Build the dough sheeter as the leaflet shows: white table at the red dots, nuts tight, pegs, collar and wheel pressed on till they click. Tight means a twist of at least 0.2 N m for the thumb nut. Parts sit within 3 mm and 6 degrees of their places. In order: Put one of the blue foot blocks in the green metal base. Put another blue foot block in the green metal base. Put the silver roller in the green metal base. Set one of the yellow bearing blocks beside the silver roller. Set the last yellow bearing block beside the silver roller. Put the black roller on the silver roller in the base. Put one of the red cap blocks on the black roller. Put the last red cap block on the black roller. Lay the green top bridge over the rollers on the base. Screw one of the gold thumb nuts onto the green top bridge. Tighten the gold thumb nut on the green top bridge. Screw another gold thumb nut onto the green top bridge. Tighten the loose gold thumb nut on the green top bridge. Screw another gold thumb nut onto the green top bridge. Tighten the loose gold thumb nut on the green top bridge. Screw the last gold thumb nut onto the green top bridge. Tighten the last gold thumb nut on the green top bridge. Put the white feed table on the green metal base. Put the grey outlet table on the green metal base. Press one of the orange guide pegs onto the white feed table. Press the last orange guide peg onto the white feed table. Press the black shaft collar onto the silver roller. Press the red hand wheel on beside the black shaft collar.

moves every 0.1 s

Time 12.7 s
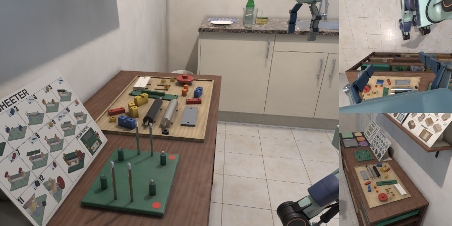C526 R621555520500600499509499400138e677495454

hold
R500501500
Re501494500
Re502489500
Re502487500
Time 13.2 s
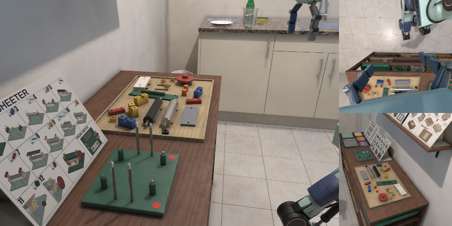C526 R621555520500600500509499400138e677492454

R500500500e501489500
R500499500e501493500
hold
hold
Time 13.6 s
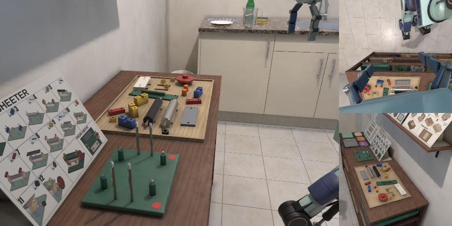C526 R621555520501600499509499400138e678489454

hold
R499500501
R496500503501501500500
R492501505503503499500e489498498
R488502508504504498500e482498496
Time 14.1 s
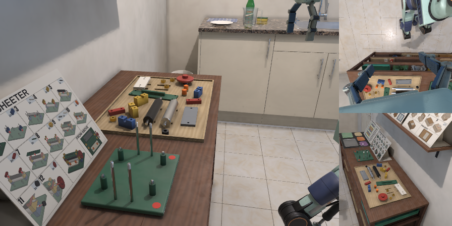C526 R619555522501600501507501400138e675489454

R485505512505506498500e477498498
R481509515505507498500e473498501
R478513519505507498500e469499504
R476518522504508498500
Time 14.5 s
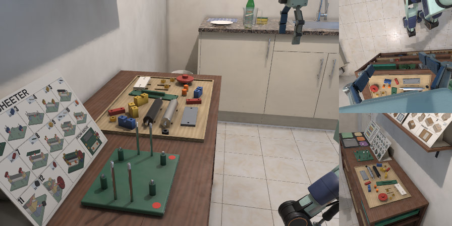C526 R611559528505600508498508400138e663488454

R476524524503508499500e466504513
R477530526503508500500e469506519
R479535528502509500500e471508524
R480539527500509501500e473510528
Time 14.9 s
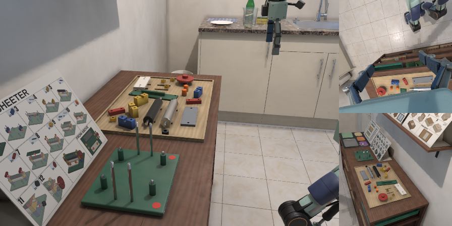C526 R601571539508599510485511402138e648491462

R482542526499509502500e478511532
R486542525498509504500e484512533
R488541522497509505500e489513532
R491537518497508505500e494512529
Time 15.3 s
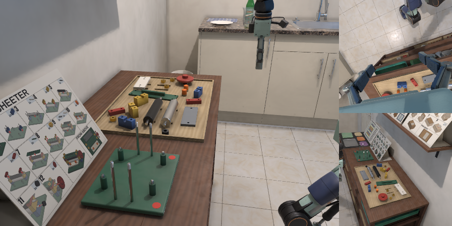C526 R594590549506600505471506404138e639497477

R493531515498507504500e498511526
R495525512498506504500e500509522
R496519509498505504500e501507516
R498511505499503503500e501504509
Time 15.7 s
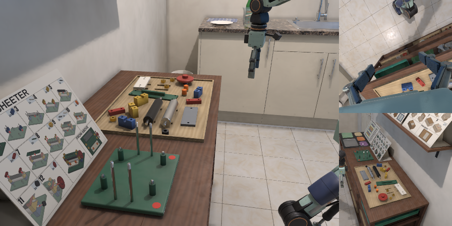C526 R592601555501600500462500408138e638501487

R500504502
hold
hold
R500511500
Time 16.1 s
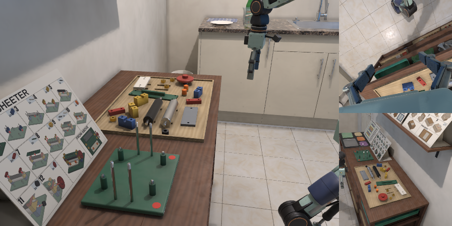C526 R592602555500600500461500408138e639501487

R499522500500500499500
R499525499
R500520500
R501511500
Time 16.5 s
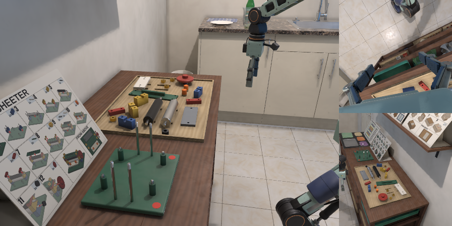C526 R592611555501600500461500408138e636504490

hold
hold
hold
R500500500 B501500500
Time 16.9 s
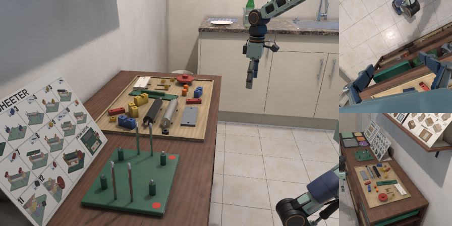C526 R592612555501600500461500408138e636504490

B506497500
B517492500
B530486500
B541481501
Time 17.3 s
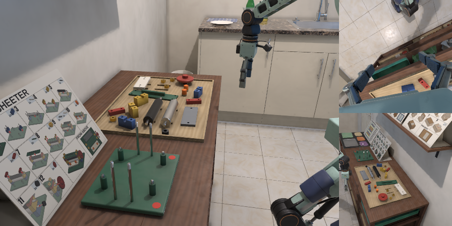C526 R583612558500600500461500408138e630504492

B549477501
B554474501
B556473500
B556474500
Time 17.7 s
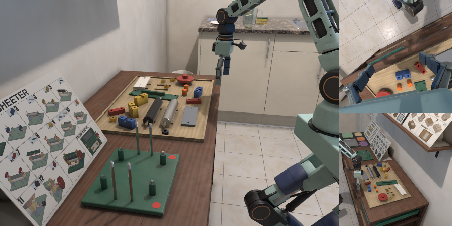C526 R561612566501600500461500408138e606504501

B551476501
B545479501
B536483500
B525488500
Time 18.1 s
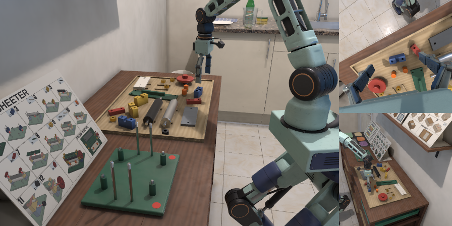C526 R538612574501600500461500408138e585504508

B512494500
hold
hold
hold
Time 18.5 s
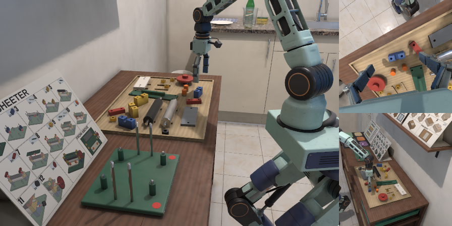C526 R537612574501600500461500408138e582504509

hold
hold
R497511501499500500460
R493522501499500500460
R494528501499500499460
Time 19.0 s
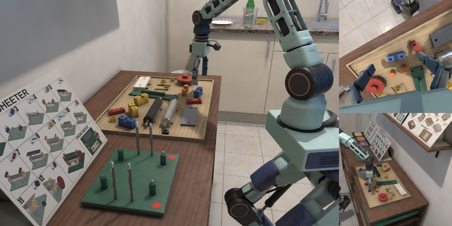C526 R536615574501600499461500408135e580506512

R497526500500500499460
R499521501500500500468
R500516500
R500508500
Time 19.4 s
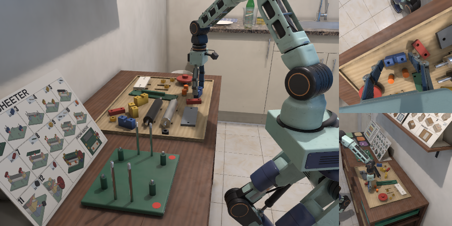C526 R535626575502600498461499408086e577509515

hold
R500500500
R500500500500500500468
hold
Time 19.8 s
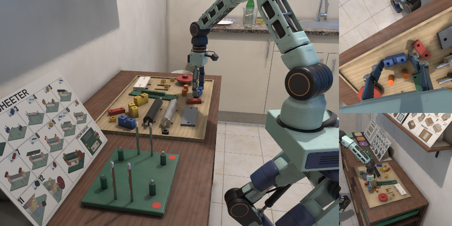C526 R535627575502600499461499408080e577510515

hold
hold
hold
hold
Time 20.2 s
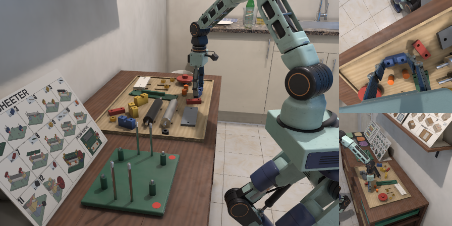C526 R535627575502600499461499408067e577510515

hold
hold
R498487496500499500500
R495475489500496500500
R489472474500490501500
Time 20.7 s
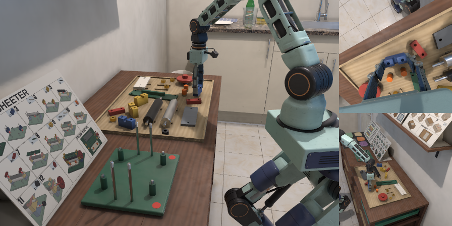C526 R534623574501600499462499407067e578507512

R483479461500484500500
R480484453500481500500
R479486452500481500500
R479487452499481500500
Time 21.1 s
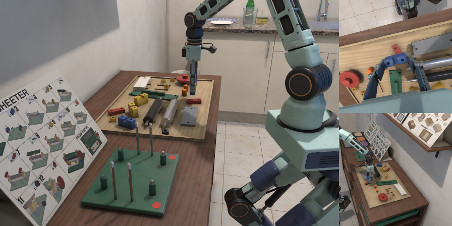C526 R526614554501600500489500401067e581500501

R478487452499481500500
R479487452499481500500
R479487451500481500500
R479488453500481500500
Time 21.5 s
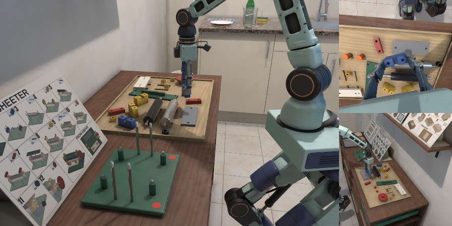C526 R517608533501600500518500402067e582496492

R479488453499481500500
R479487453499482500500
R479486452499481500500
R479487451500481500500
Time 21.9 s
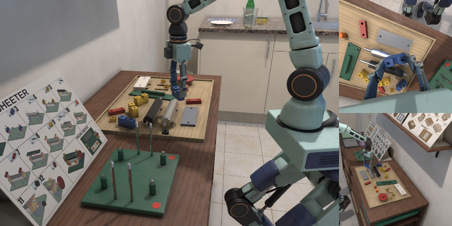C526 R509603515501600500541500409067e582495486

R479488452500481500500
R479487452499481500500
R479487452499481500500
R479488453499481500500
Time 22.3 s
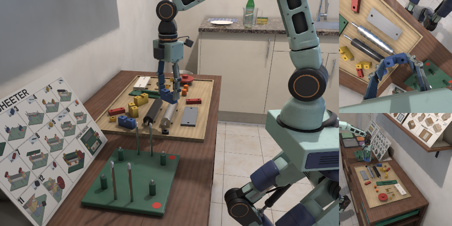C526 R500598494501600500566499425067e580495481

R479488452500481501500
R480488453500482501500
R479487452500481500500e484506497
R479487452499481500500
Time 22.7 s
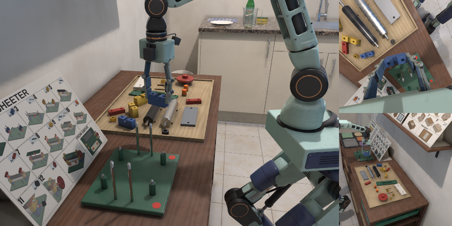C526 R490592470501600501587500450067e574497479

R479488453499482500500
R480489452499481500500
R481493456500482500500
R487502470500488501500
